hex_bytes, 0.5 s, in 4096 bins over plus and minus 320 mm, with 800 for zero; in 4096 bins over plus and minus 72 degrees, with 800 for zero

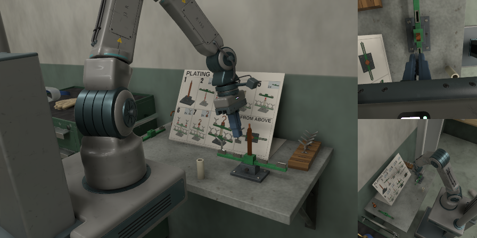R 150 348 868, 16 98 -13, -61 -1 -80, 4. Base. Camera 477, -3 32 95, 100 8 0

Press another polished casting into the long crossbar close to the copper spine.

7F780A7FB800800800FFE800800800
